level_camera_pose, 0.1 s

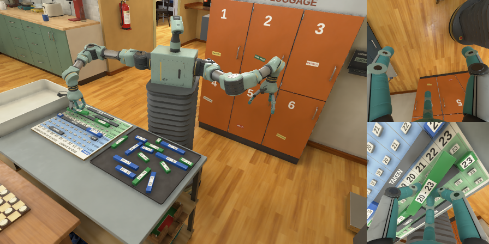R -656 833 1310, 0 100 0, 32 0 95, 17, tips 0 -23 147, 6 11 142, -7 11 142. L 511 647 1172, 0 100 0, -98 0 20, 142, tips 0 82 147, 71 -41 147, -71 -41 147. Base. Camera 904, 3 56 83, 100 -6 0
R336708578500600500532500595017t500500500i500500500m500500500 L628662543500600500402500520142t500500500i500500500m500500500 B500500500

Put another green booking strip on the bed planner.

R328711581500600500549500587002t500524489i488485490m512486490
